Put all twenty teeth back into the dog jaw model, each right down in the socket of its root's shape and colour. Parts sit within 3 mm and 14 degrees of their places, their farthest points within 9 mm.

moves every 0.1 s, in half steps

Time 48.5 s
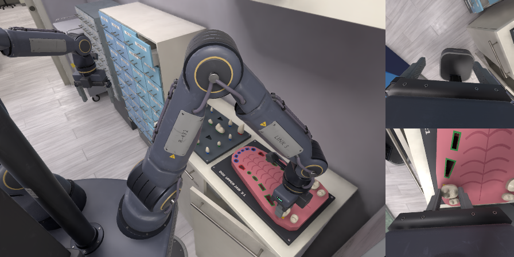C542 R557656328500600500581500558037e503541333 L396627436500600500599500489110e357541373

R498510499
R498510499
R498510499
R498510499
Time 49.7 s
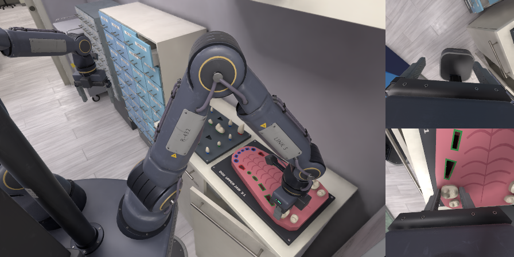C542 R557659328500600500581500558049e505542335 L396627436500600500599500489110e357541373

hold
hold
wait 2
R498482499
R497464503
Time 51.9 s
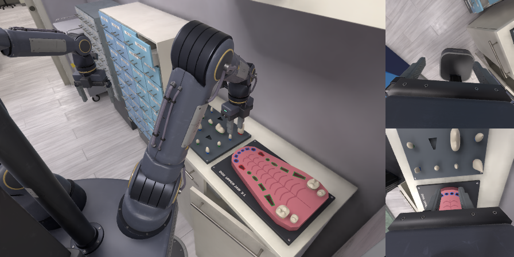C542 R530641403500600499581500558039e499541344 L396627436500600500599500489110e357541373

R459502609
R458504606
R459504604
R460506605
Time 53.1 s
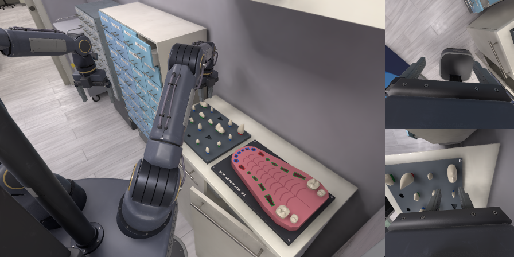C542 R506650468500600499581500558039e489570394 L396627436500600500599500489110e357541373

R487546538
R496546513
R497536501
R498524499
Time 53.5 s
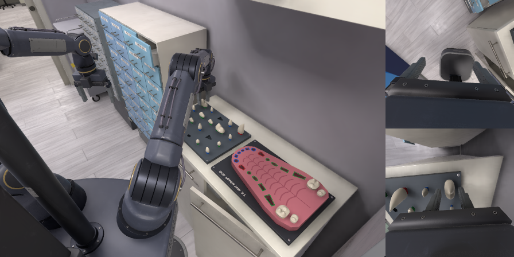C542 R504660473500600499581500558039e489578400 L396627436500600500599500489110e357541373

R499512497
hold
hold
hold
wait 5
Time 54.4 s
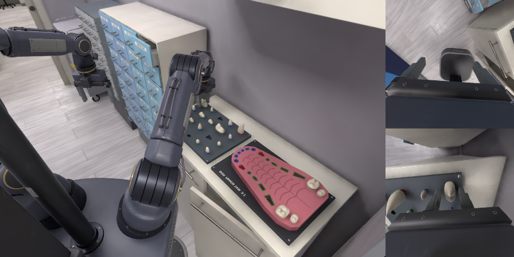C542 R505661473500600500581500558039e489578400 L396627436500600500599500489110e357541373

R501498498
R501498498500500500460
hold
hold
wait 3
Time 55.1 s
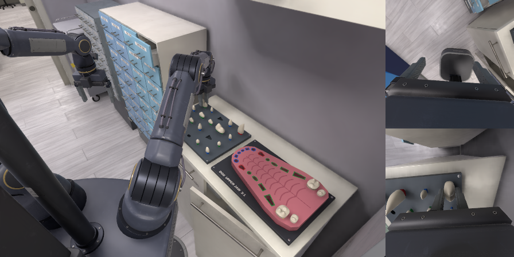C542 R505661473500600500581500558024e489578400 L396627436500600500599500489110e357541373

hold
hold
R499480497
R501462496
R509446486502498501500
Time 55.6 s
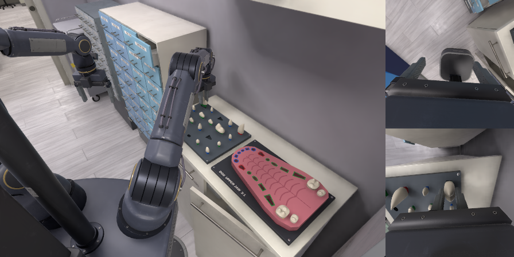C542 R505657473500600500581500558023e489577399 L396627436500600500599500489110e357541373

R519442468500496500500
R536442443500494500500
R552448422500492500500e520434441
R563458407500492500500
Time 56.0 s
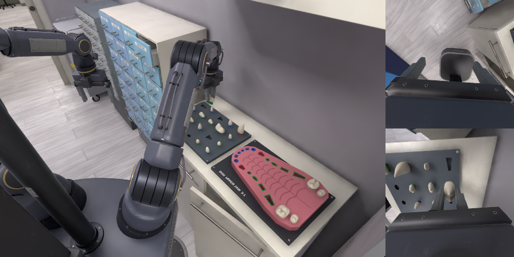C542 R513646460500600501578500562023e492565390 L396627436500600500599500489110e357541373

R562468405498492499500
R565474402498492499500
R567478402500492500500
R564480403500492500500
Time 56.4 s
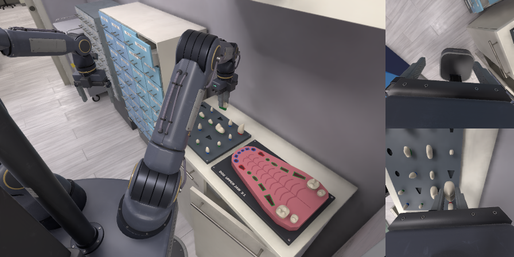C542 R527641440500600500575500567023e498554375 L396627436500600500599500489110e357541373

R565482402498492499500
R564486403498492499500
R565488402500492500500
R565490400500492500500
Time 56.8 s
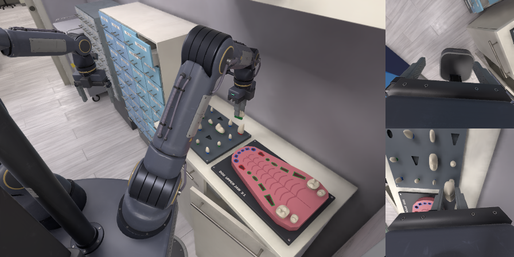C542 R540639420500600500570500571023e503548361 L396627436500600500599500489110e357541373

R565492402500494500500
R567494402500494500500
R567496400500492500500
R565498402498492499500
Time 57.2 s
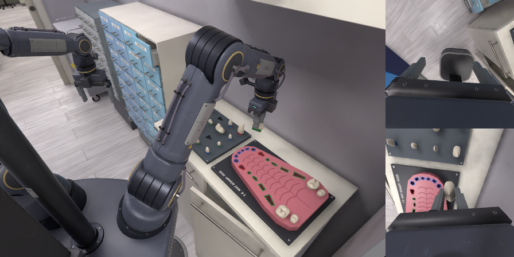C542 R554638400500600500567500575023e506545349 L396627436500600500599500489110e357541373

R565502402498492499500
R565504402500492500500
R565508402501492498500
R564512403501492498500
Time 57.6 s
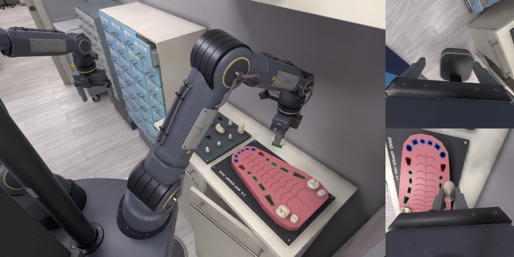C542 R568639380500600500562500578023e508545343 L396627436500600500599500489110e357541373

R562518405500492500500
R557524414500492500500
R551530424500492500500
R536534444499494497500
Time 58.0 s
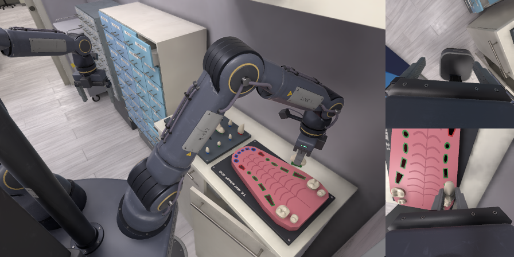C542 R579645363500600500558500582023e513548342 L396627436500600500599500489110e357541373

R521538463499494497500
R508532482
R502524494
R498512499
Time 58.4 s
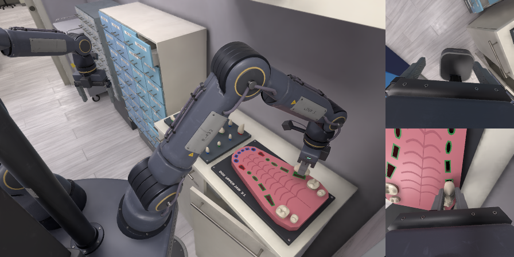C542 R581652360501600500556500583023e517551343 L396627436500600500599500489110e357541373

hold
hold
hold
R498500499
R498504499
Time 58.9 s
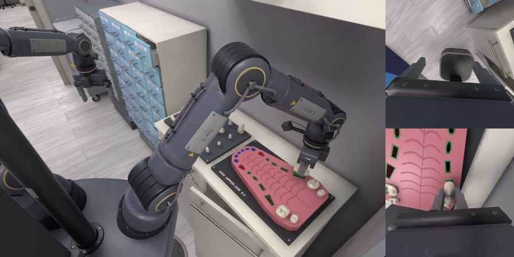C542 R581652360501600500556500583023e517551344 L396627436500600500599500489110e357541373

R498506499
R498508499
R498508499
R499508497
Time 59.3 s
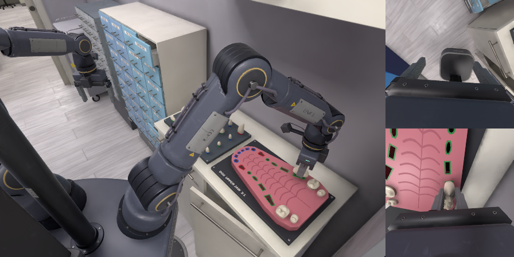C542 R581654360501600500556500583023e518551344 L396627436500600500599500489110e357541373

R499508497
R498510499
R498510499
R498510499
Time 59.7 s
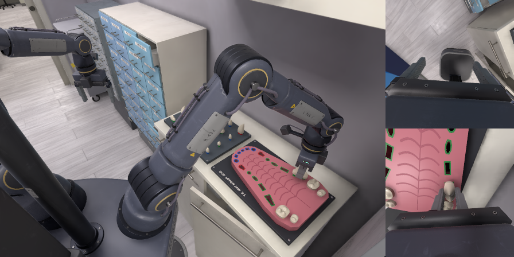C542 R581656360501600500556500583023e519552345 L396627436500600500599500489110e357541373

R498510499
R498510499
R498508499
R498508499
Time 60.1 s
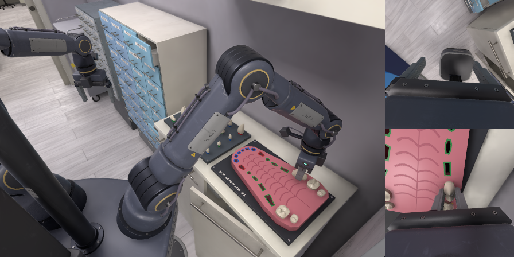C542 R581658360501600500556500583023e520553345 L396627436500600500599500489110e357541373

R498510499
R498514499
hold
R498510499
R498506499502500501510
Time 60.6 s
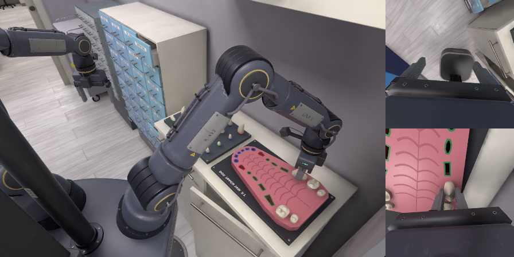C542 R581658360500600499556500583023e520553345 L396627436500600500599500489110e358541373

R498502499
R498500499
hold
R498498499
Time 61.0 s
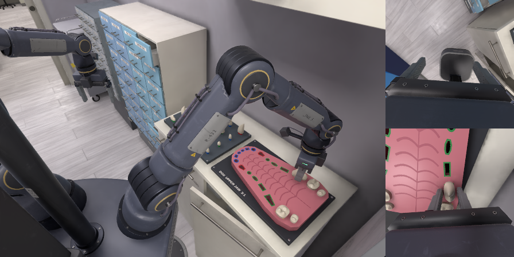C542 R581659360500600500556500583033e520553345 L396627436500600500599500489110e357541373

R499496497
hold
hold
hold
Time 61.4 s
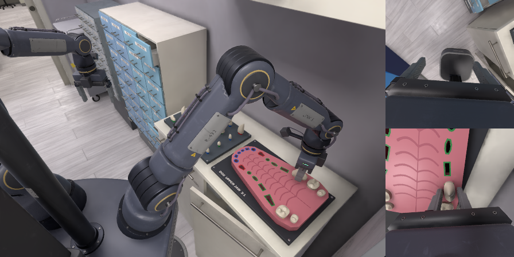C542 R581658360500600500556500583033e520553345 L396626436500600500599500489110e357541373

R497480501
R492464504500502500500
R477456520500504500500
R459458541500508500506
